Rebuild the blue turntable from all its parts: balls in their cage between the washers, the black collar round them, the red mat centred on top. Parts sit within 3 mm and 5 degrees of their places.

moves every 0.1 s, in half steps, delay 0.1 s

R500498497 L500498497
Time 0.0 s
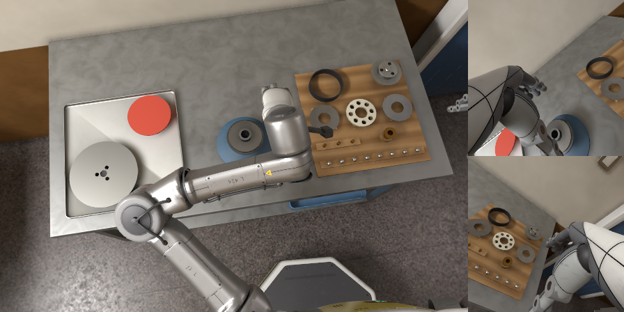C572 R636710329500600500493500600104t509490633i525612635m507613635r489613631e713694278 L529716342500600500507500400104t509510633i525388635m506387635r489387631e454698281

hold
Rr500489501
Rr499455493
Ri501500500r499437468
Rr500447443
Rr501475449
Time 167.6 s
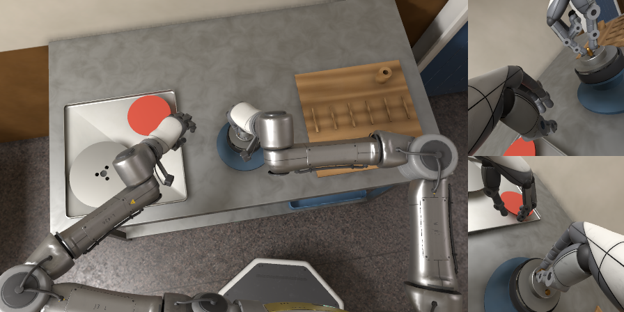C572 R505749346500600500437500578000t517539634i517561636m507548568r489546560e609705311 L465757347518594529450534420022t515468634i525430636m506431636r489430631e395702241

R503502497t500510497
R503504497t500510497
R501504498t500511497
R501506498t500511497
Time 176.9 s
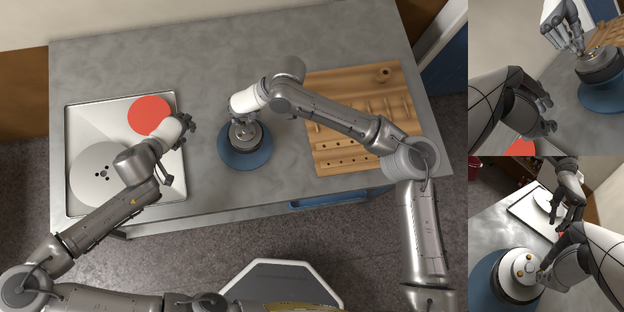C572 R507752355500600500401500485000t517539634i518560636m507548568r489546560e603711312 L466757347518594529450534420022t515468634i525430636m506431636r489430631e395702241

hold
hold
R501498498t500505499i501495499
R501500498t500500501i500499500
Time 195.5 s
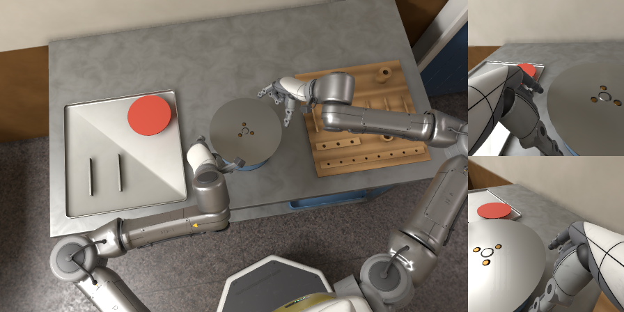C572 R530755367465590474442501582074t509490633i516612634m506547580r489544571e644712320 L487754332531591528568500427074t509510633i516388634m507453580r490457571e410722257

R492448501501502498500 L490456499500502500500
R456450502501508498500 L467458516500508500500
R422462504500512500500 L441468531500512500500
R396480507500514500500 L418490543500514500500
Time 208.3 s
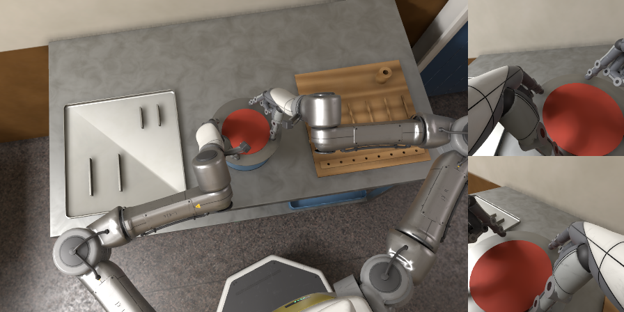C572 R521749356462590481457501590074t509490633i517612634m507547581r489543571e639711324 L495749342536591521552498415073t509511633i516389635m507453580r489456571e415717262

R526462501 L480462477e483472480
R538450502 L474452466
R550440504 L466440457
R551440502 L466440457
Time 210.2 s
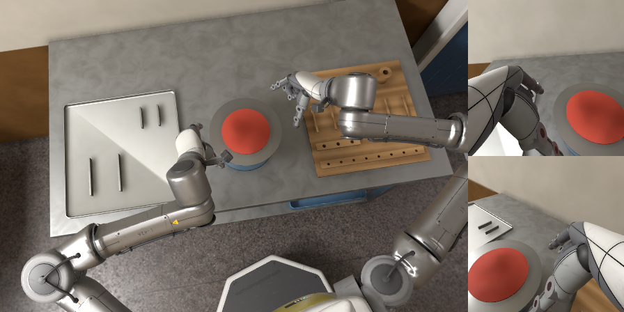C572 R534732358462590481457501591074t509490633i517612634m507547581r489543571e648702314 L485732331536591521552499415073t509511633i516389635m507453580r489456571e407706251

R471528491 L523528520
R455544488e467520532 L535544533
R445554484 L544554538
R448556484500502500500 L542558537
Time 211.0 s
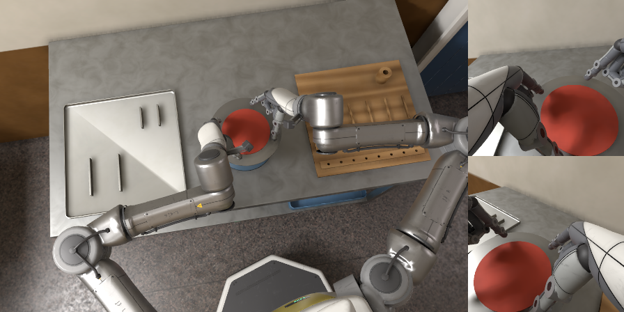C572 R521749355462591481458502591074t509490633i517612634m507547581r489543571e639711324 L497749342537591521553498415073t509511633i516389635m507453580r489456571e416716263

R500502497
L500500497
hold
hold
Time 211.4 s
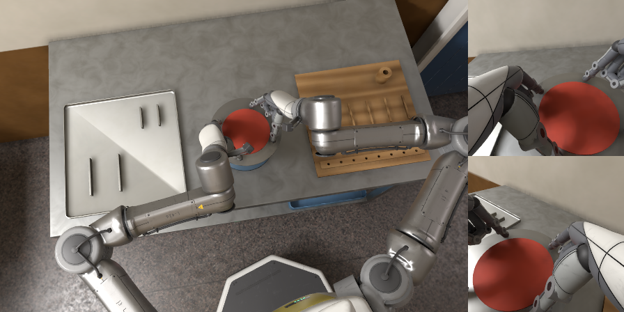C572 R521751355462590481458502591074t509490633i517612634m507547581r489543571e639712324 L497751342537591521553498415073t509511633i516389635m507453580r489456571e416718263

hold
R494498495 L503496500
R490498494 L509496502
R488498495 L507498504
R493498499 L502500504
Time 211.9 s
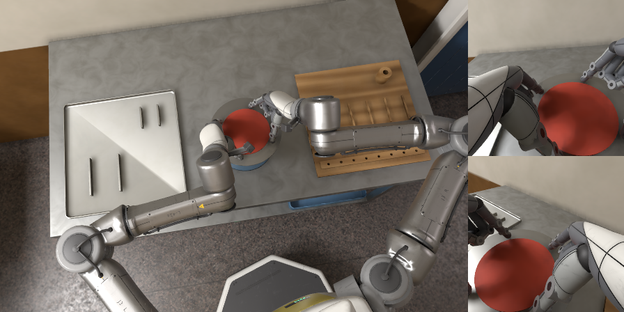C572 R519751354462590481458502591074t509490633i517612634m507547581r489543571e638712325 L498751343537591521553498415073t509511633i516389635m507453580r489456571e417718264

R494498500 L496498505
R496498502 L495498503
L496498502
R499498502
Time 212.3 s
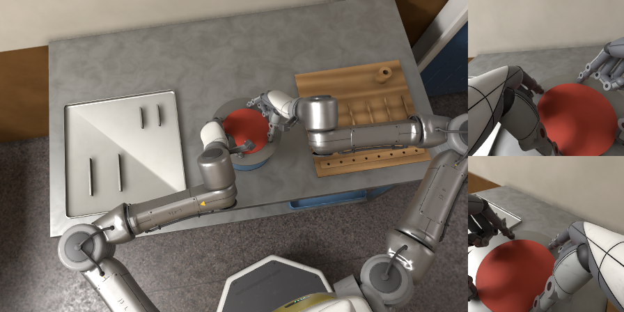C572 R518751355462590481458502591074t509490633i517612634m507547581r489543571e637713325 L498751344537591521553498415073t509511633i516389635m507453580r489456571e417718264

L498498499
hold
R505498497 L495498490
R513498498 L492498485
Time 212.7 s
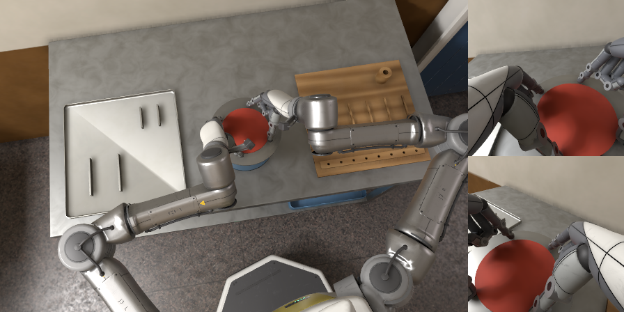C572 R518751355462590481458502591074t509490633i517612634m507547581r489543571e637713325 L498751344537591521553498415073t509511633i516389635m507453580r489456571e417718264

hold
L497498495
R500498497
hold
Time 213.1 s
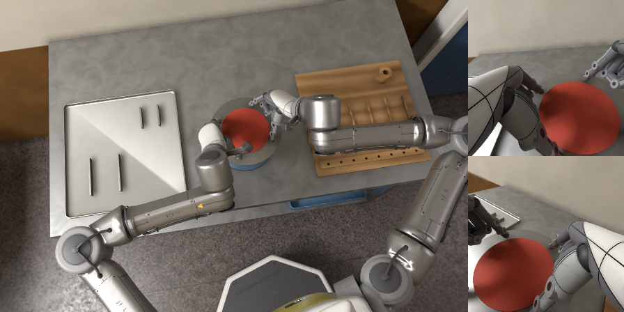C572 R520751355462590481458502591074t509490633i517612634m507547581r489543571e638712324 L497751343537591521553499415073t509511633i516389635m507453580r489456571e416718263

R500494497 L500494497
R500482497 L500482497
R504466498 L497466495
R518450500 L486448483
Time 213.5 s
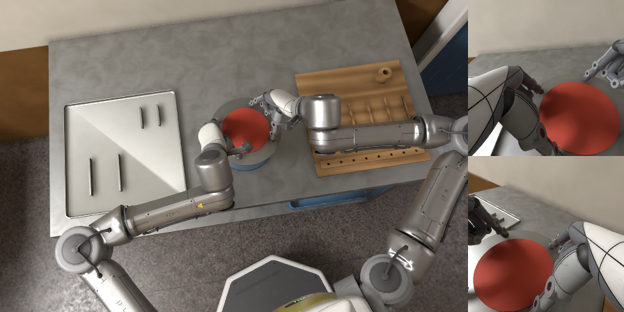C572 R520749355462590481458502591074t509490633i517612634m507547581r489543571e639711324 L497749343537591521553498415073t509511633i516389635m507453580r489456571e416716263

R536438502 L475438468e480456474
R550434504 L466436457
R556438503 L463438454
R547450504 L465452461
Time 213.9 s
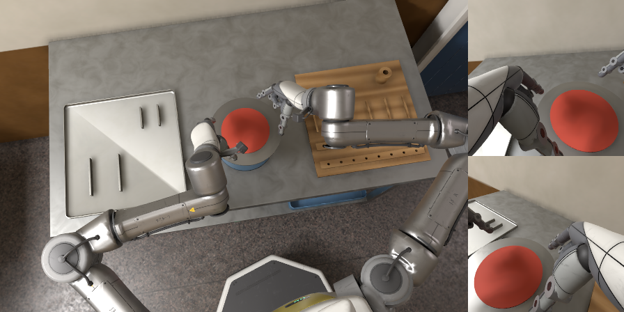C572 R528737356462590481458501591074t509490633i517612634m507547581r489543571e646703317 L491737336537590522553499415073t509511633i516389635m507453580r489456571e410708256

R534464503 L474466472
R517480502 L486482485
hold
hold
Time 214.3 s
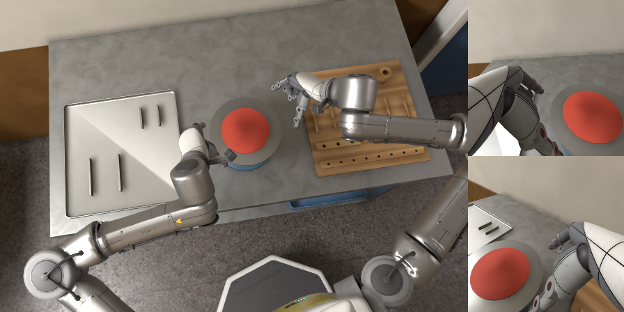C572 R535731357462590481458502591074t509490633i517612634m507547581r489543571e648701314 L487731332537590521553499415073t509511633i516389635m507453580r489456571e408705252

hold
R500498497 L498498496
hold
hold
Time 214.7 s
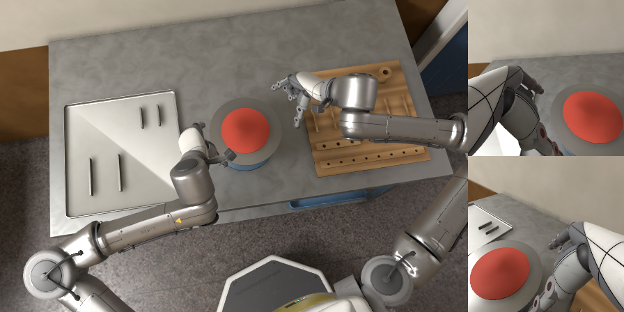C572 R535731357462590481458502591074t509490633i517612634m507547581r489543571e649701314 L487731332537591521553498415073t509511633i516389635m507453580r489456571e408705252

hold
hold
hold
hold
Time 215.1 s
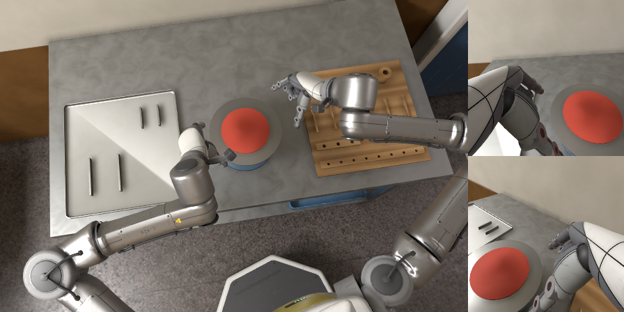C572 R535731357462590481458502591074t509490633i517612634m507547581r489543571e649701314 L487731332537591521553498415073t509511633i516389635m507453580r489456571e408705252

hold
hold
hold
hold
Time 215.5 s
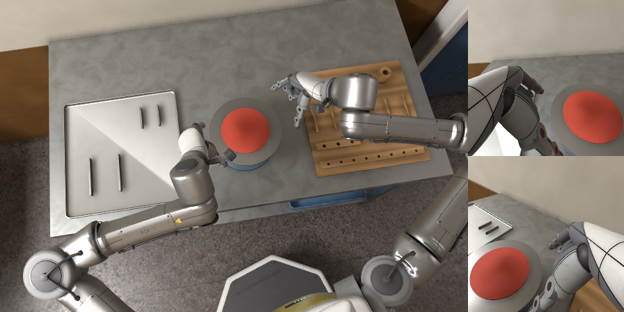C572 R535731357462590481458502591074t509490633i517612634m507547581r489543571e648701314 L487731332537591521553498415073t509511633i516389635m507453580r489456571e408705252

done
